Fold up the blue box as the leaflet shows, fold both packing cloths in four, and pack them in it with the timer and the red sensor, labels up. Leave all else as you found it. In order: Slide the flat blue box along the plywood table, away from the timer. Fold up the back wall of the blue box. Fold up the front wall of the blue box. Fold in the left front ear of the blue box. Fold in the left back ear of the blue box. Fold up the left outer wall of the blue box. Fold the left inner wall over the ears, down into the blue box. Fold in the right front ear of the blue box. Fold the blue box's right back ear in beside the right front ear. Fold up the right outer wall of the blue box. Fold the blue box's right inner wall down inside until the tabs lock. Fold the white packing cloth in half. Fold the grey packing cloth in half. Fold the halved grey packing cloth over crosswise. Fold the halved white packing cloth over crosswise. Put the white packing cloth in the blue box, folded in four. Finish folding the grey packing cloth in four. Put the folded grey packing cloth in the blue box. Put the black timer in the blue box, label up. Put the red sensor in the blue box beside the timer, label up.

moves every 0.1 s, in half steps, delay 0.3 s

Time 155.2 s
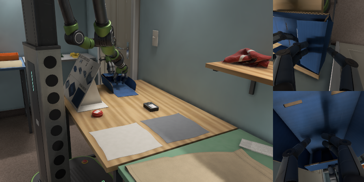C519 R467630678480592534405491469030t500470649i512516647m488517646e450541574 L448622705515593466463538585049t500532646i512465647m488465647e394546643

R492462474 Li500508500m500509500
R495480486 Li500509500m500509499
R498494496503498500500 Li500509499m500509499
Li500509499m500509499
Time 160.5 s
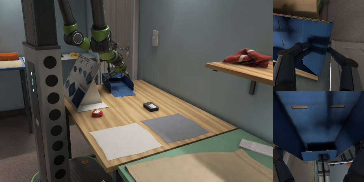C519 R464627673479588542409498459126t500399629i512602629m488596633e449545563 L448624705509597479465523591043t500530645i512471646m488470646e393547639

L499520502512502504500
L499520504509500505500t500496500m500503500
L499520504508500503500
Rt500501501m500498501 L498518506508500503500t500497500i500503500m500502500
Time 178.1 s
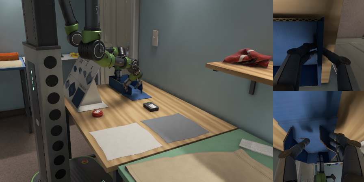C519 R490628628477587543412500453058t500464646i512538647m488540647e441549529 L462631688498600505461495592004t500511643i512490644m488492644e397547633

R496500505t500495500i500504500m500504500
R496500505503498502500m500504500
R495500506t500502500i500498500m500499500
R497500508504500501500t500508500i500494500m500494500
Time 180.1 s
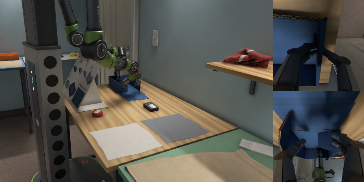C519 R487627635472582550413500451071t500456645i512543646m488544647e443549532 L462631688498600505462495592004t500511643i512490644m488491644e397547633

R510474477494502495500t500499500i500501500m500504499
R507476480492502497500t500493500i500507500m500507500
R508478483492502497500t500498500i500501500m500499500
R508480486t500493500i500508500m500505500
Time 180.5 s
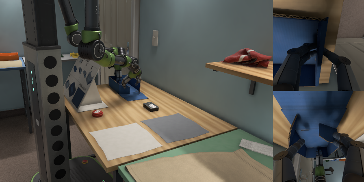C519 R489622630475585547412500452080t500452646i512547647m488550647e440549528 L462631688498600505462495592004t500511643i512490644m488491644e398547633

R510482487495500496500t500498500i500502500m500499500
R512488491495500496500t500493500i500508500m500507500
R514492495492502497500t500497500i500501500m500501500
R520498500t500493500i500507500m500508500
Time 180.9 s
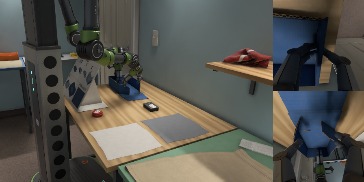C519 R491619627477587544412500453090t500446646i512553647m488553647e439549527 L462631688498600505462495592004t500511643i512490644m488491644e398547633

R528504506t500497500i500502500m500502500
R528512509497500498500t500495500i500506500m500506500
R520518507
R509534505
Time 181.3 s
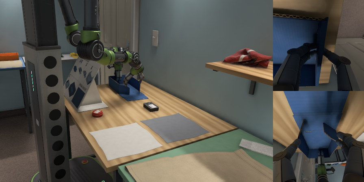C519 R494619627478588541411500454101t500440646i512558647m488558647e440549529 L462631688498600505462495592004t500511643i512490644m488491644e398547633

R502550501
R497548500500502500500
R496530499 Lt500480489i500510497
R498512499
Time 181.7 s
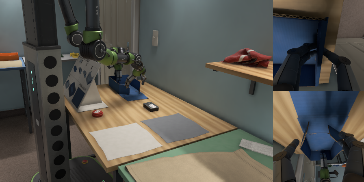C519 R497624628479589540411500454107t500437646i512562647m488562647e443549532 L462631688498600505462495592004t500511643i512490644m488491644e398547633

R498502499
hold
hold
hold
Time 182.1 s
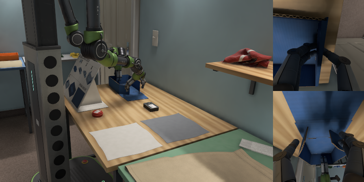C519 R496628628479589540411500455107t500437646i512562647m488562647e443549533 L462631688498600505462495592004t500511643i512490645m488491644e398547633

hold
hold
R500498500
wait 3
R494500501502498501500t500502500i500497500m500497500
R490500503t500505501
R488500503504498501500t500502500i500498500m500498500
R488500503504498501500t500503500i500496500m500496500
R488500503506500502500t500503499m500496500
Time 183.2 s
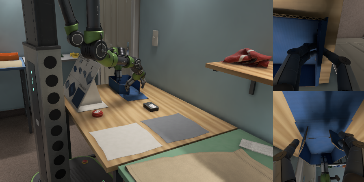C519 R496628629479589541411500454104t500439646i512560647m488560647e443549533 L462631688498600505462495592004t500511643i512490645m488491644e398547633

R488500506i500496500m500496500
R488500506503498502500t500499500i500496500m500496500
R488500506503498502500i500496500m500496500
R488500506i500496500m500496500
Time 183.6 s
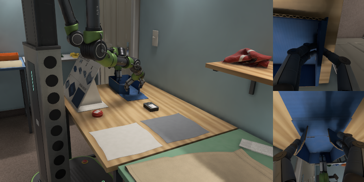C519 R494628630478587543411500454096t500443645i512556647m488556647e443549532 L462631688498600505462495592004t500511643i512490645m488491644e398547633

R490500507502498501500i500496500m500496500
R488500509i500496500m500495500
R489500511i500495500m500495500
R487500513502498501500i500495500m500495500
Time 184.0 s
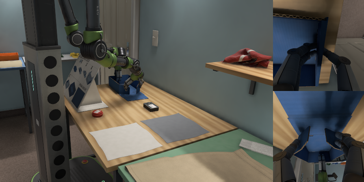C519 R492628631476587544412500453094t500440646i512551647m488552647e443549532 L462631688498600505462495592004t500511643i512490645m488491644e398547633

R488498519504498501500i500495500m500501500
R487498523508498503500i500495500m500502500
R486498527508498503500t500506501m500495500
R489500521508498503500t500516501i500490499m500486499
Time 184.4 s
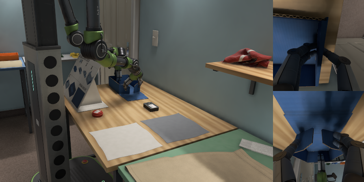C519 R490628633475586545412500452089t500441646i512545647m488547647e443549533 L462631688498600505462495592004t500511643i512490645m488491644e398547633

Rt500527499i500483498m500478498
R496500505t500527497i500481497m500478497
Rt500523495m500486498
Rt500512497i500499500m500499500
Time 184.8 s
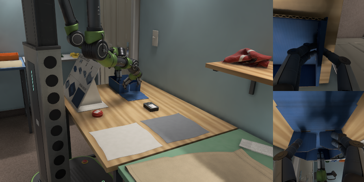C519 R489628636474584548413500451063t500456647i512535646m488536646e444549534 L462631688498600505462495592004t500511643i512490645m488491644e398547633

Rt500499500i500507502m500507502
Rt500491502i500510502m500511502
Rt500489502i500509501m500510501
Rt500490502i500507501m500508501
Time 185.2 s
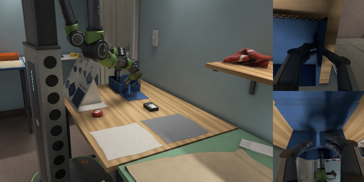C519 R489628637473584548413500451034t500476643i512527645m488526645e444549534 L462631688498600505462495592004t500511643i512490645m488491644e398547633

Rt500492501i500506501m500507501
hold
Rt500495500i500503500m500504500
Ri500502500m500503500
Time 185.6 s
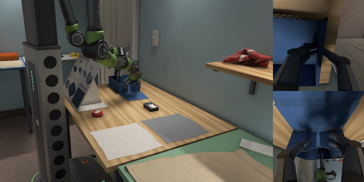C519 R489628636473584548413500451055t500464645i512537647m488536646e444549534 L462631688498600505462495592004t500511643i512490645m488491644e398547633

R497500500i500502500m500503500
hold
R496500502t500496500i500503500m500504500 Lt500479488i500511496m500510497
R498500503t500497500i500502499m500503500
R498498503502500501500t500495500i500503499m500505500
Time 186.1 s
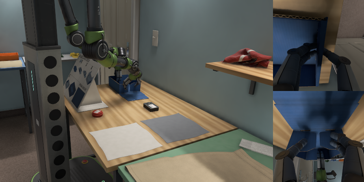C519 R489628637473584548413500451062t500460645i512540647m488539646e444549534 L462631688498600505462495592004t500511643i512490645m488491644e398547633

R498498503t500496501i500501500
R498498503t500495500i500502500m500506500
R498500503502502501500t500496500
R495500506t500496500m500505500
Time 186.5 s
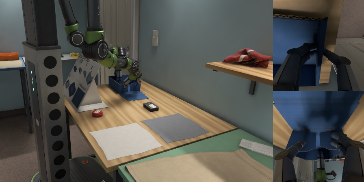C519 R489628637473584548413500451067t500457645i512542646m488541646e445549534 L462631688498600505461495592004t500511643i512490645m488491645e398547633

R494500511502500501500i500501500
R493500515502500501500
R492498517503500502500
hold
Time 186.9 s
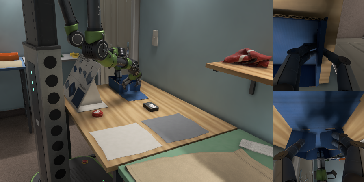C519 R488628638473583549412500452073t500454645i512544646m488545646e445549535 L462631688498600505461495592004t500511643i512490645m488491645e398547633

Rt500501500i500499500m500499500
R498500503t500506500i500496500m500495500
Rt500509500i500494500m500492500
Ri500496500
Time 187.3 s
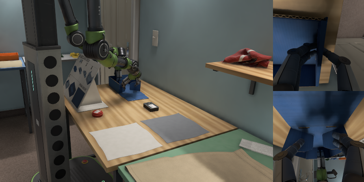C519 R487628640472582550412500452076t500452645i512544646m488547646e445549536 L462631688498600505461495592004t500511643i512490645m488490645e398547633

Rt500503500i500499500m500498500
Rt500499500i500502500m500501500
Rt500497500i500503500m500502500
R497498500t500496500m500503500
